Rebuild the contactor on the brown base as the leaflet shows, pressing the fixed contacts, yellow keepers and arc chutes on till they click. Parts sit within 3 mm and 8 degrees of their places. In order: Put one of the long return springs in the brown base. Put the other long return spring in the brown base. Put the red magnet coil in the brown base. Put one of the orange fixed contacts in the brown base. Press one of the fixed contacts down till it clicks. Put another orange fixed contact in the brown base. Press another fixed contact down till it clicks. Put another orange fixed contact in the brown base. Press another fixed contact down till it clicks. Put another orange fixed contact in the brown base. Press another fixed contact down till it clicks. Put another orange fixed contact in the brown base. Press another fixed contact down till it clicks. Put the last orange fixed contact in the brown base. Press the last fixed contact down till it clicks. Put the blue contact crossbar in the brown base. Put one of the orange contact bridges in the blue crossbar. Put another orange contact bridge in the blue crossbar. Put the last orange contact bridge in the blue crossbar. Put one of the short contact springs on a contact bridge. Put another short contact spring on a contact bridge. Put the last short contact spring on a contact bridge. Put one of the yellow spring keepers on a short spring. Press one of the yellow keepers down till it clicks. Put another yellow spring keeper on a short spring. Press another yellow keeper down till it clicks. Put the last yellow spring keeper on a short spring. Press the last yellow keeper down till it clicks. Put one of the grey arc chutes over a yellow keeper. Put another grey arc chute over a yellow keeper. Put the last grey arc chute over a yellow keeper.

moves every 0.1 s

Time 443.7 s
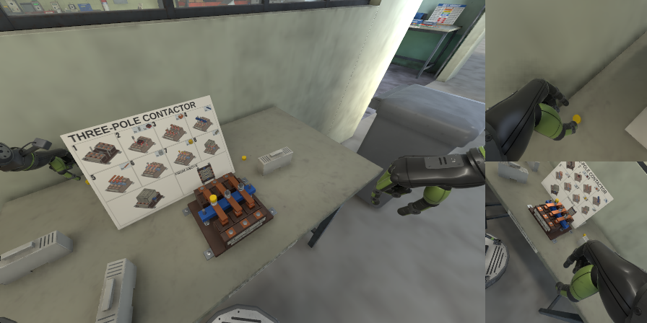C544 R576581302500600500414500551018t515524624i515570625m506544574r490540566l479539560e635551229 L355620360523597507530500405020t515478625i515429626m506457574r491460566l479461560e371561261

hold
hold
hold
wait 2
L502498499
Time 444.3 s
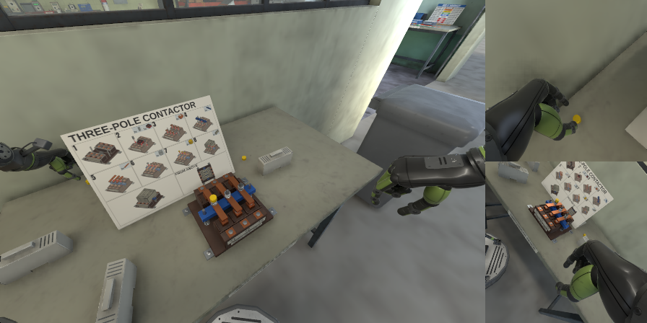C544 R576581302500600500414500551018t515524624i515570625m506544574r490540566l479539560e635551229 L355620360522597508530500405020t515478625i515429626m506457574r491460566l479461560e371561261

hold
hold
hold
L500508499t500496499i500505499l500500499
L500517499t500493498i500508498m500500498r500500498l500500497
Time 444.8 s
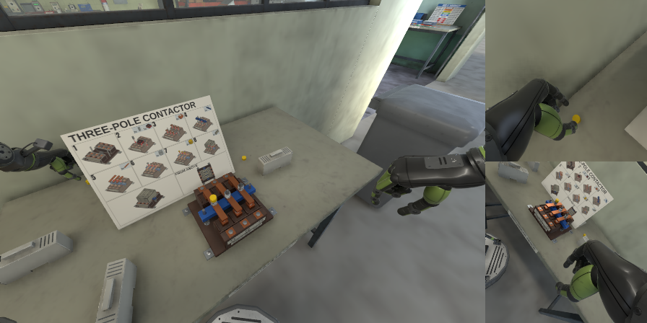C544 R576581302500600500414500551018t515524624i515570625m506544574r490540566l479539560e635551229 L355621360522597508530500405018t515477624i515430626m506457574r491460566l479461560e371561261

L501520499t500498499i500503499m500499500r499500500l500500499
L501518499t500496499i500504499m500500499r499499498l500500499
L501514499t500502501i500497501m500500502r500500501l500500502
L500509499r500500501
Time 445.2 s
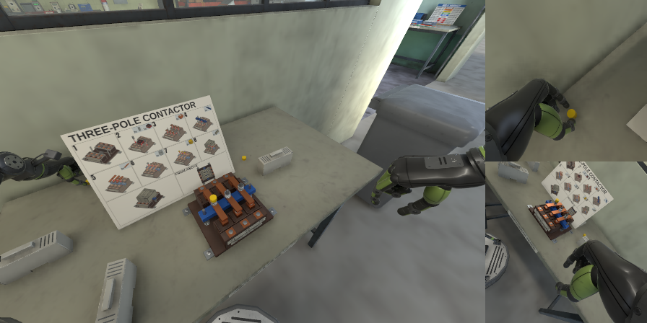C544 R576581302500600500414500551018t515524624i515570625m506544574r490540566l479539560e635551229 L356630359523597507530500405012t515472623i516434625m506457573r490460565l479461558e371564262

L500504499t500503501
L501500499
hold
Li499500500
Lt500495500i499505500
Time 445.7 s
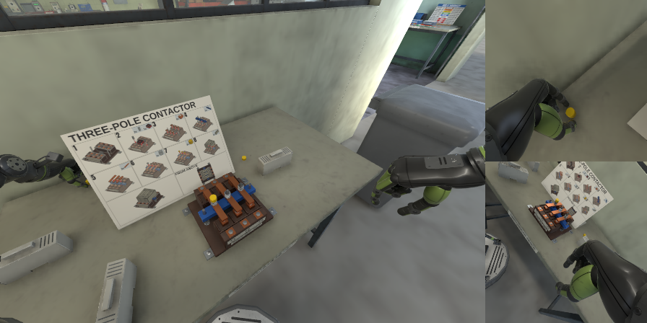C544 R576581302500600500414500551018t515524624i515570625m506544574r490540566l479539560e635551229 L355631359522597508530500405016t515475624i515431625m506457574r490460566l479461560e371564263

L501499500i500505500
L502499500i500506500
Lt500496500i501505500
L501499499499500501500i501505500
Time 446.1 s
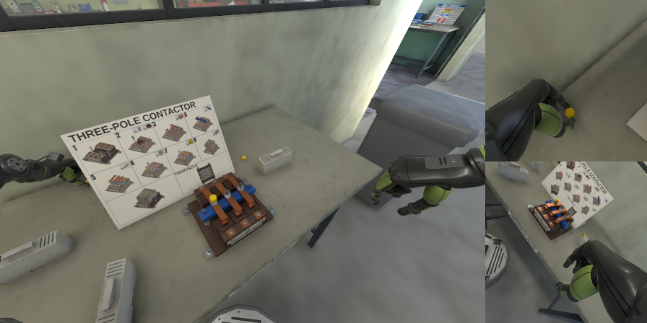C544 R576581302500600500414500551018t515524624i515570625m506544574r490540566l479539560e635551229 L356631360522597508530500405008t515470624i515438626m506457574r490460566l479461560e371564263

Lt500496500i501506500
L501499500500500500500t500497499i500504498m500500499l500500499
Li500505498m500500497r500500497l500500497
Li500503498
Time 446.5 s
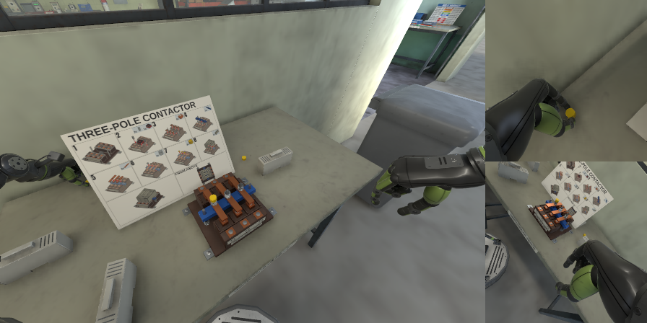C544 R576581302500600500414500551018t515524624i515570625m506544574r490540566l479539560e635551229 L356631360522597507530500405006t515470624i516440625m506457573r490460565l478461559e371564263

Lm500500497r500500497l501500497
Lt500496499m500500497r500499498l501499498
hold
hold
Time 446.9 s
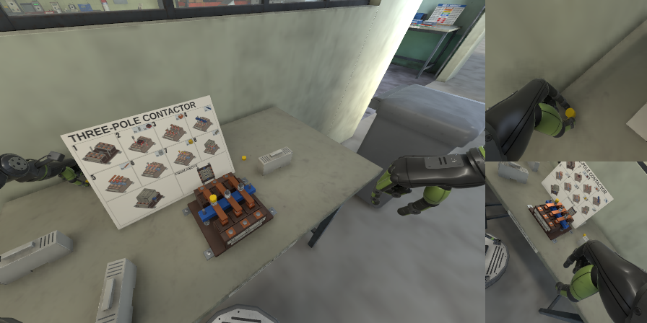C544 R576581302500600500414500551018t515524624i515570625m506544574r490540566l479539560e635551229 L356631360522597507530500405006t515469624i516440625m507456569r490459562l479460555e372564263

L503489492500501500500
L506479482500503500500
L509473468500506500500
L514473456500509500500
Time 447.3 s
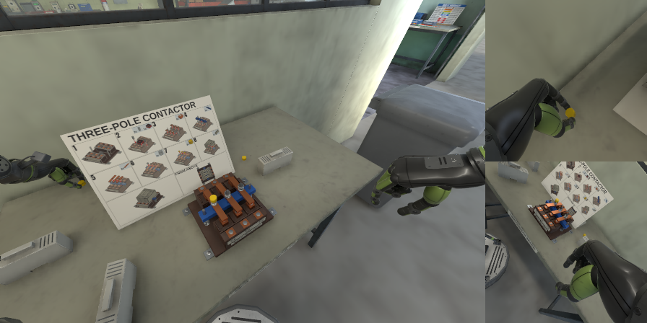C544 R576581302500600500414500551018t515524624i515570625m506544574r490540566l479539560e636551229 L359623349522597505524500403006t515469624i516440625m507456569r490459562l479460555e369557254

L516472451500510500500e495466454
L517473451500510500500t501495499i500504499m500500498r500499498l500500499
L519473452500510499500
L522474453500511499500t501494499i501505499m500500498r500499498l500500498
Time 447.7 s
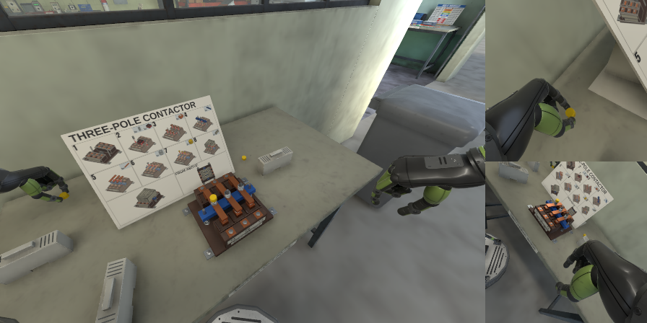C544 R576581302500600500414500551018t515524624i515570625m506544574r490540566l479539560e635551230 L367611328522597503509500400006t515469624i516440625m507456568r490459560l479460555e368543235

L529475457500512499500m500499498
L537477463499513499500i501506499r500500498
L545480473499513499500
L551484483499513500500
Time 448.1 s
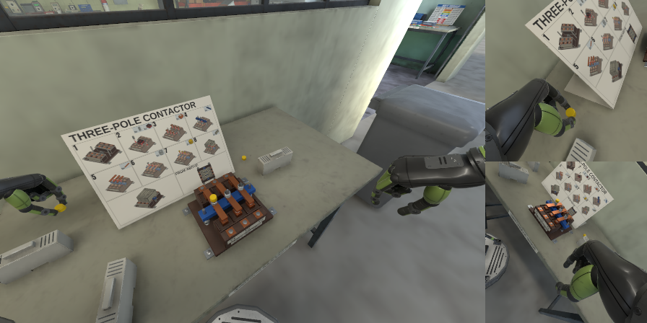C544 R576581302500600500414500551018t515524624i515570625m506544574r490540566l479539560e635551230 L384602314523597498490500400006t515469624i516440626m507455566r490458558l479460553e373535220

L555489494499512500500
L557493503500511499500
L557496508500510499500
L556498511500510499500i501505498
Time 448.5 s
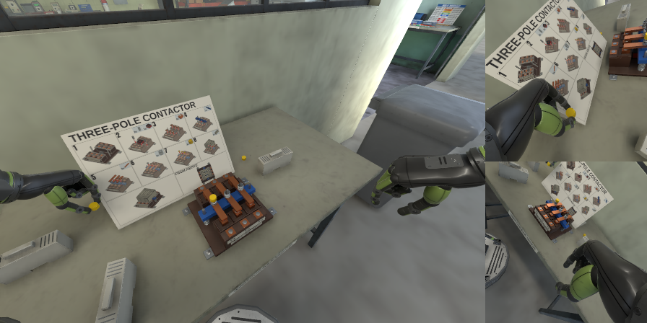C544 R576581302500600500414500551018t515524624i515570625m506544574r490540566l479539560e635551230 L409599314522597494474500403006t515469624i516440626m507455566r490458558l479460553e372533223

L557498512500510500500t500496499i500504499
L557498511500510500500i500503499m500501501r500500501
L557498511500509499500l500500501
L556498511500509499500r500500502
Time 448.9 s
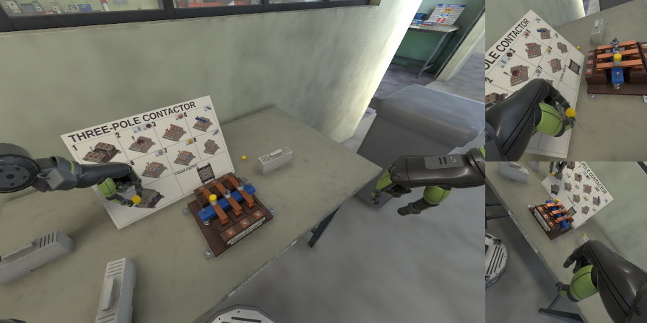C544 R576581302500600500414500551018t515524624i515570625m506544574r490540566l479539560e635551230 L434599319521597490460500408006t515469624i515439626m507456567r490459559l478460554e368541239

L556498511500509500500m500500501
L556498511500509500500
L556497512500509499500e520554564
L556497512500510499500e530544564
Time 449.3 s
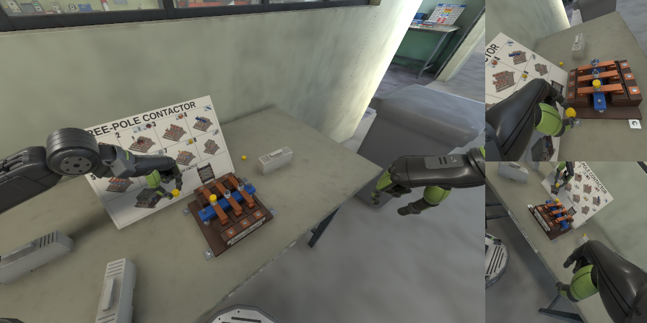C544 R576581302500600500414500551018t515524624i515570625m506544574r490540566l479539560e635551229 L459598324520597487447500415006t515469624i515439626m507456568r490459560l478460554e372565265

L558498510500510500500e536534562
L557498509500510500500
L553497509501509500500
L547499508501508500500
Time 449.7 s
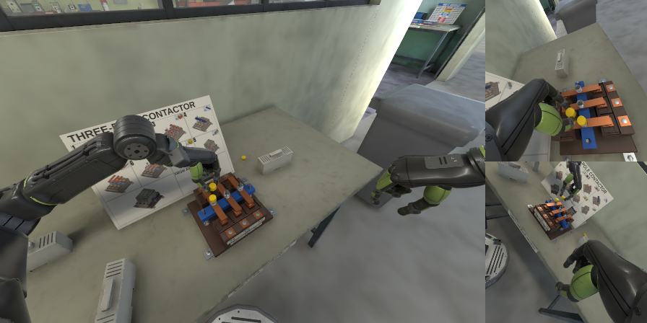C544 R576581302500600500414500551018t515524624i515570625m506544574r490540566l479539560e635551229 L483597328517597485435499424006t515469624i515439626m507456568r490459560l478460554e389577290

L532504505501505500500
L516509502500503499500
L505506500500501499500
hold
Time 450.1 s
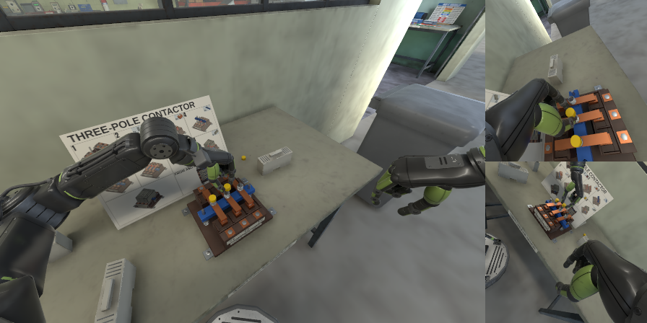C544 R576581302500600500414500551018t515524624i515570625m506544574r490540566l479539560e635551229 L490600330517597484432499426006t515469624i515439626m507456568r490459560l478460554e397580296

hold
hold
hold
hold
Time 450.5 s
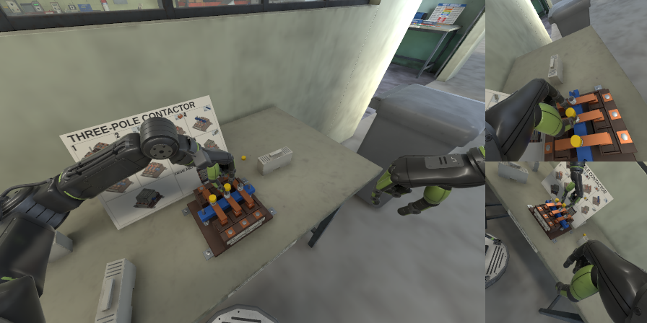C544 R576581302500600500414500551018t515524624i515570625m506544574r490540566l479539560e635551229 L490600330517597484433500426006t515469624i515439626m507456568r490459560l478460554e397580296

L498499498
L497500498
hold
L499499499
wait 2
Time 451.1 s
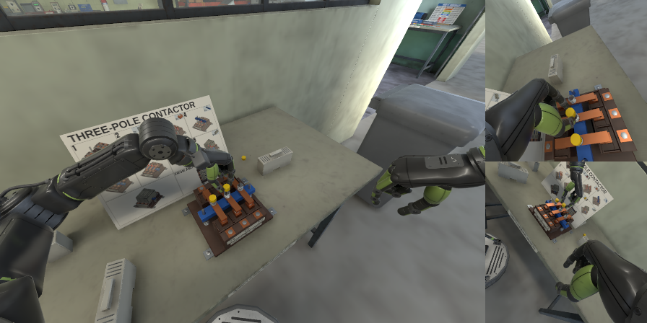C544 R576581302500600500414500551018t515524624i515570625m506544574r490540566l479539560e635551229 L489600330517597484433500426006t515469624i515439626m507456568r490459560l478460554e397580296

L499498499
L499497499500500499500
L499499499
L499501499
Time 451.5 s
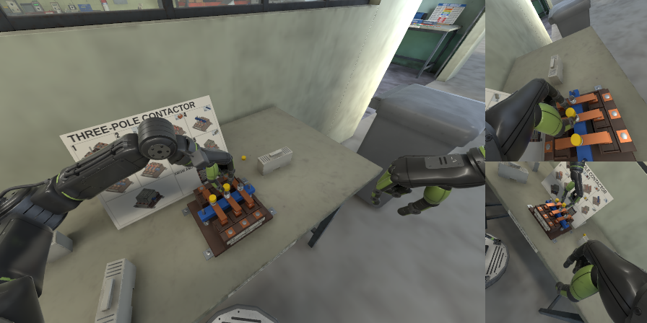C544 R576581302500600500414500551018t515524624i515570625m506544574r490540566l479539560e635551229 L489600330518597484433500426006t515469624i515439626m507456568r490459560l478460554e396580296

L499502499
L499503499
L499504499
L499503499
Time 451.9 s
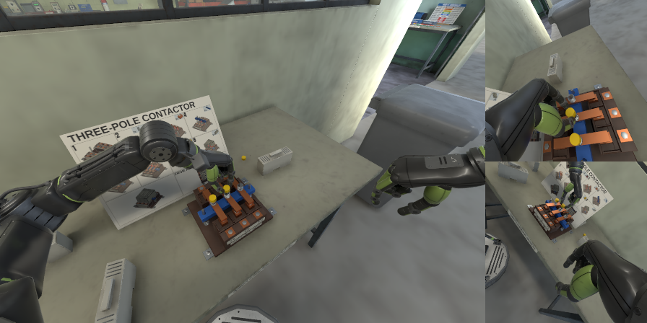C544 R576581302500600500414500551018t515524624i515570625m506544574r490540566l479539560e635551229 L489602330517597484433500426006t515469624i515439626m507456568r490459560l478460554e396581295

L499501499
hold
hold
L500502499t500497499i500503499
L500504499t500499500i500501500
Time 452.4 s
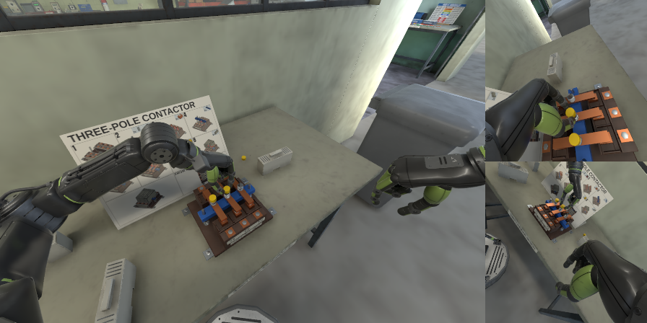C544 R576581302500600500414500551018t515524624i515570625m506544574r490540566l479539560e635551229 L489603330518597484433500426006t515469624i515439625m507456568r490459560l478460554e396582295

L499502499t500501500i500499500
L499498499t500503500i500497500
L499492499t500505500i500495500
L499487497500500502500t500506500i499493500m500500502r500500502l500500502
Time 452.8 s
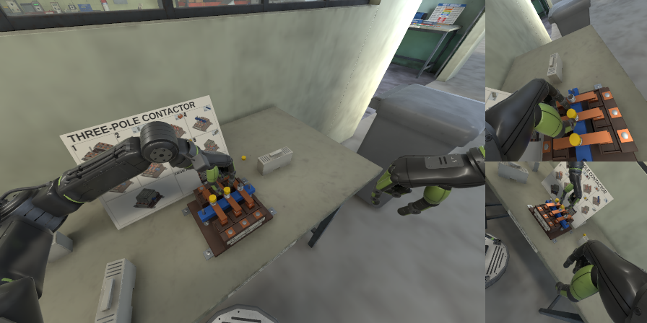C544 R576581302500600500414500551018t515524624i515570625m506544574r490540566l479539560e635551229 L489601330517597484433500426012t515473624i515435626m507456568r490459560l478460554e396581295

L495487491498502509500t500503500i499496500l500500503
L492491486497503516500i500498500m500500502r500500502
L494497490498502512500m499500502r500500502l500500502
L498501496m499500502
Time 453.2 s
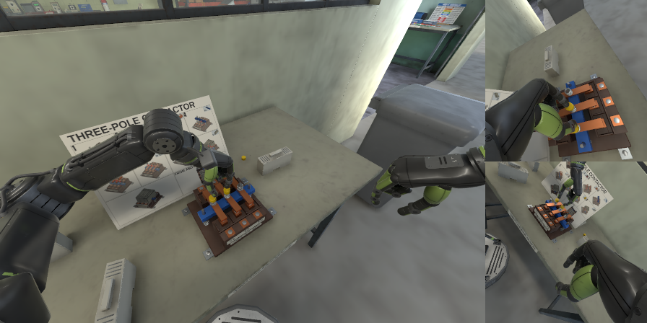C544 R576581302500600500414500551018t515524624i515570625m506544574r490540566l479539560e635551229 L486599326501598481432486428016t515475624i515432626m506456571r490459563l478460558e400576300

L498506499m500500502r500500502
L498509499m500500502l501500501
L498510498m500500502r500501501
L498512498i499499500m500500502r500501501l500501501
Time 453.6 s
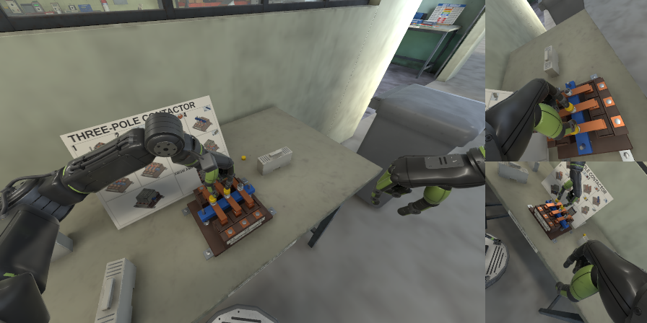C544 R576581302500600500414500551018t515524624i515570625m506544574r490540566l479539560e635551230 L487600326502598482431488428015t515475624i516434625m506457573r490459565l479460559e399578300

L497512498l500501501
L497511498498500502500i499497501
Li499496502r500500501
Li499495502
L496508497t500502500i499491502
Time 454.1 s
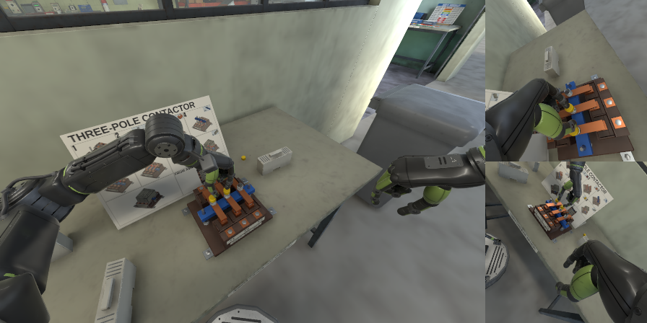C544 R576581302500600500414500551018t515524624i515570625m506544574r490540566l479539560e635551230 L487601327502598483431489428014t515475624i516435624m506457574r490460566l479461559e399578300

L497498499i498490502
L499488504498498502500i498490502
L505487524501494501500i499492501
L509492542503491501500i500501499
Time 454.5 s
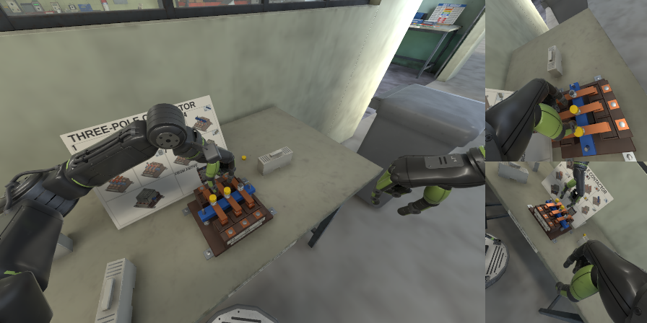C544 R576581302500600500414500551018t515524624i515570625m506544574r490540566l479539560e635551229 L488597331501598482435487425021t515477624i514425627m506456574r490460566l479461559e403576303

L511497549504490501500i501504499
L511500551505489501500i501504499
L511505550505489501500
L511510549505488501500e524497512
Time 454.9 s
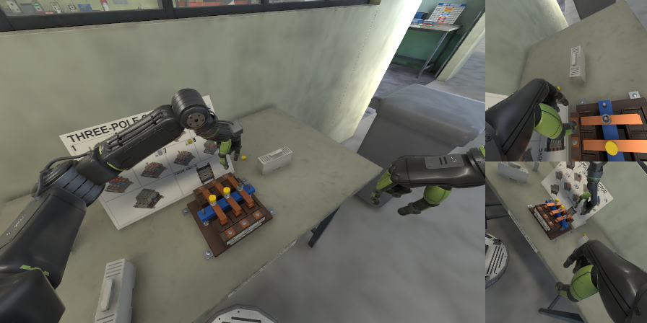C544 R576581302500600500414500551018t515524624i515570625m506544574r490540566l479539560e635551229 L493598353502599488448490415020t515477624i515428625m506456574r490460566l479461559e413575309

L510515548505488501500
L510520548506488502500
L510524545506489502500
L509526543505489501500
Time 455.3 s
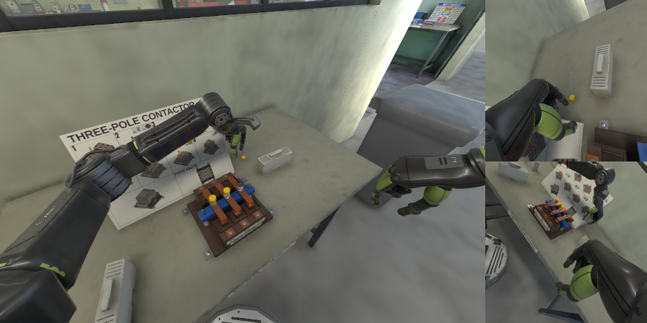C544 R576581302500600500414500551018t515524624i515570625m506544574r490540566l479539560e635551229 L498607375500600494463495407019t515477624i515429625m506456574r490460566l479461559e426575313

L508526541505489501500
L508524537505491501500
L506519526504494501500
L503513515503496501500
